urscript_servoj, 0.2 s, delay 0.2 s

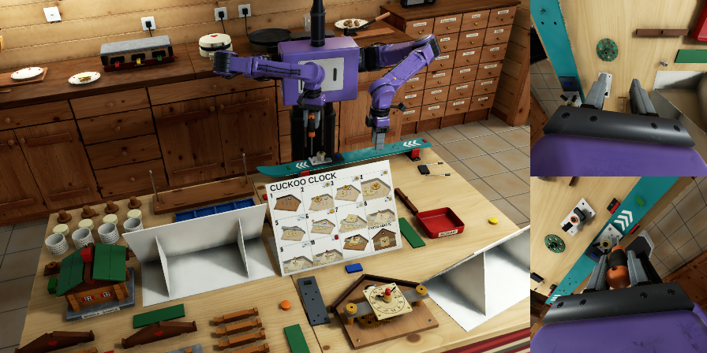R joints 120 37 75 122 81 99 76, 364 -80 229, 2 -3 -100, -45 -89 2, 33. L joints 118 31 62 90 -37 -95 -12, 526 139 210, -1 0 -100, 100 0 -1, 42. Torso joints 741. Base. Camera 1932 -328 1078, -82 2 -57, 7 100 -6
servoj([2.0874, 0.6446, 1.3088, 2.1259, 1.4128, 1.7293, 1.3327]) # right
rq_move(166) # right
servoj([2.0510, 0.5494, 1.0881, 1.5635, -0.6427, -1.6594, -0.2039]) # left
rq_move(140) # left
set_torso([0.741])
set_base([0.000, 0.000, 0.0000])

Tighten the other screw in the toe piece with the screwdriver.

servoj([2.0394, 0.6430, 1.3443, 2.0902, 1.4035, 1.7809, 2.4286]) # right
rq_move(254) # right
set_base([0.000, 0.000, 0.0003])
